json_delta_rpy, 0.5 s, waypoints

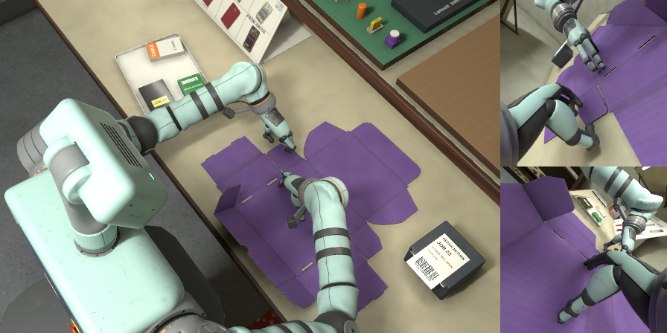R 461 41 12, 1 4 -100, 17 99 4, 81, tips 13 -11 103, 18 89 104, 3 90 105. L 531 179 9, 2 -10 -99, -24 96 -11, 22, tips 13 -15 91, 13 -63 92, 5 -37 62. Base. Camera -35 -471 1312, 31 42 -85, 81 -59 0

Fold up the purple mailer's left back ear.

{"right": {"position": {"x": 0.0, "y": -1.7, "z": -9.0}, "rotation": {"roll": -0.3, "pitch": 0.3, "yaw": -0.1}, "grip": 0.90, "thumb": {"thumb_x": 2.2, "thumb_y": 6.4, "thumb_z": 2.1}, "middle": {"middle_x": -0.4, "middle_y": -4.9, "middle_z": 1.3}}, "left": {"position": {"x": 2.1, "y": -7.5, "z": -12.8}, "rotation": {"roll": -1.0, "pitch": -0.4, "yaw": 0.0}, "grip": 0.28, "thumb": {"thumb_x": 1.0, "thumb_y": 0.2, "thumb_z": -0.3}, "index": {"index_x": 0.1, "index_y": 0.3, "index_z": 0.1}, "middle": {"middle_x": 0.0, "middle_y": 0.0, "middle_z": 0.1}}, "base": {"forward": 0.1, "left": -0.1, "turn_left": 0.0}}
